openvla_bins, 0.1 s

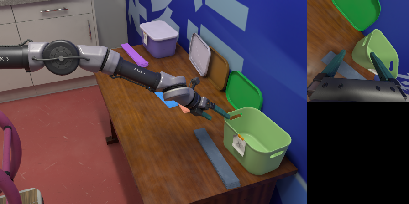R 250 58 1217, 73 43 54, 62 -9 -78, 80. Camera 1626, -1 -81 -59

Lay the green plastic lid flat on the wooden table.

129 126 128 126 123 132 255
